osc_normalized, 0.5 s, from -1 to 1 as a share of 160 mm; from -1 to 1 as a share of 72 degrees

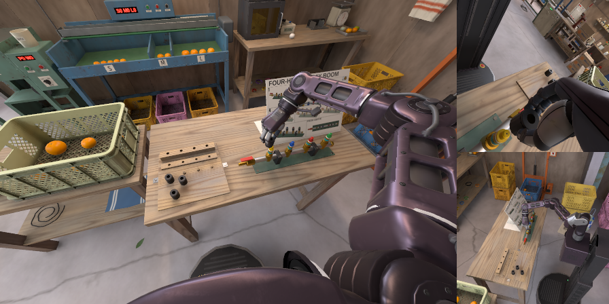R 479 -229 157, 0 0 -100, -41 91 0, 22, tips 13 21 104, 20 56 106, 5 55 105, -9 36 47, -18 35 43. Base. Head -9 52. Camera 125 -15 576, 61 -10 -79, -16 -99 0

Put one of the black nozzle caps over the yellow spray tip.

[0.005, -0.069, -0.028, 0.000, 0.000, 0.000, 0.81, -0.003, -0.037, 0.018, -0.002, 0.017, 0.001, 0.002, 0.015, 0.008, 0.000, 0.000, 0.000, 0.000, 0.000, 0.000, 0.000, 0.000, 0.000, 0.000, 0.000]
